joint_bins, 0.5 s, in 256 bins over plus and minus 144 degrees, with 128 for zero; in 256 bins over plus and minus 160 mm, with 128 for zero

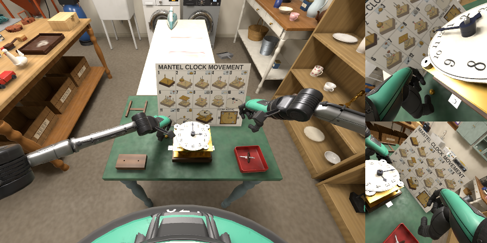R joints 38 75 -58 121 50 -47 34, 428 -239 1035, 1 1 -100, 94 34 1, 17, tips 17 24 107, 17 70 108, 6 43 75, -10 40 66, -21 39 60. L joints 43 38 -77 91 27 -44 43, 479 83 886, 1 1 -100, -91 41 0, 16, tips 17 -25 106, 17 -69 108, 6 -44 75, -10 -40 66, -21 -39 60. Torso joints 436. Base. Head 0 52. Camera 77 0 1489, 62 0 -78, 0 -100 0

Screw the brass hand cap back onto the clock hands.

128 128 128 128 128 128 128 47 128 128 128 128 128 128 128 128 128 128 128 128 128 128 128 126 126 128 124 126 131 128 42 128 128 128 128 128 128 128 128 128 128 128 128 128 128 128 128 128 128 128 128 128
